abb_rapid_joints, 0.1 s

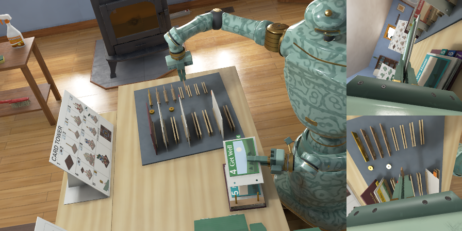R joints 109 84 -85 100 139 -128 1, 429 -497 192, -1 1 -100, -87 50 1, 3. L joints 15 4 -17 113 74 -48 64, 526 2 112, 61 -79 -1, -15 -10 -98, 6. Torso joints 249. Base. Camera 1203 674 1257, -37 -64 -67, -77 62 -16
T_ROB_R: MoveAbsJ [109.3,84.5,-85.1,100.0,139.5,-127.9,1.5], vmax, fine, tool0;
T_ROB_R: g_MoveTo 3.1;
T_ROB_L: MoveAbsJ [15.4,4.3,-17.5,113.0,74.0,-47.6,64.5], vmax, fine, tool0;
T_ROB_L: g_MoveTo 6.4;
Set_torso [248.6];
Set_base [0.0,0.0,0.0];

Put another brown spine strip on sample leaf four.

T_ROB_R: MoveAbsJ [113.0,79.4,-90.2,105.4,140.3,-122.9,8.6], vmax, fine, tool0;
T_ROB_R: g_MoveTo 0.4;
T_ROB_L: MoveAbsJ [15.3,4.4,-17.5,112.9,74.3,-47.4,64.1], vmax, fine, tool0;
T_ROB_L: g_MoveTo 0.0;
